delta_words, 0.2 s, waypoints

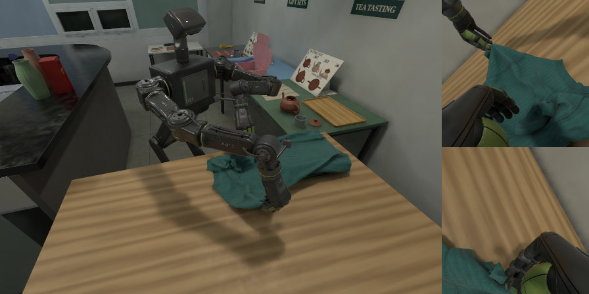R 150 567 408, -24 94 25, 66 34 -67, 0, tips 15 38 125, 21 51 125, 5 50 127, -12 47 122, -28 49 110. L 73 543 743, 0 100 6, -17 -6 98, 55, tips 15 -12 124, 21 -81 125, 4 -82 125, -13 -82 121, -28 -85 109. Base. Camera 1488, -2 63 78, 100 3 0

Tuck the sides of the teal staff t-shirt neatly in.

R away 1 cw 1 open 1t504536482i498482491m500487493r500500500l500500500 L away 1 tipaway 0t500500500i500500500l501500500 B500500500
